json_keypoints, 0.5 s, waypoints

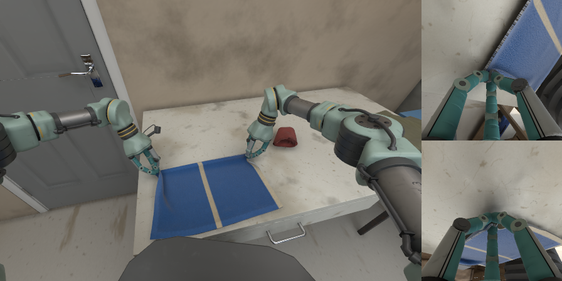R 615 -97 811, -15 20 -97, -92 -40 6, 0, tips 0 -6 147, 5 2 147, -9 7 148. L 496 254 816, -21 -42 -88, -3 -90 44, 0, tips 0 5 147, 9 -7 149, -5 -4 148. Base. Head 6 42. Camera 110 10 1331, 74 8 -67, 10 -99 0
{"right": {"points": [633.7, -121.6, 926.8, 624.4, -93.3, 810.1, 606.1, -101.2, 811.4], "thumb": [0.0, -6.3, 146.9], "index": [4.8, 2.1, 147.1], "middle": [-9.1, 7.0, 147.8]}, "left": {"points": [520.4, 305.2, 921.9, 495.5, 245.3, 820.5, 496.0, 263.3, 811.7], "thumb": [0.0, 4.5, 147.3], "index": [8.7, -7.1, 149.3], "middle": [-4.8, -3.6, 148.5]}, "base": [0.0, 0.0, 0.000], "head": [0.104, 0.733]}

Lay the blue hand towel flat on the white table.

{"right": {"points": [639.9, -118.0, 920.2, 654.9, -84.9, 801.9, 599.0, -107.3, 803.9], "thumb": [0.0, 22.2, 126.7], "index": [-28.4, -16.5, 116.0], "middle": [25.6, -14.9, 116.2]}, "left": {"points": [536.0, 308.6, 919.4, 511.7, 228.5, 827.3, 511.7, 288.0, 799.1], "thumb": [0.0, -25.1, 126.0], "index": [-27.7, 16.1, 114.9], "middle": [30.9, 18.0, 113.6]}, "base": [0.0, 0.1, 0.000]}
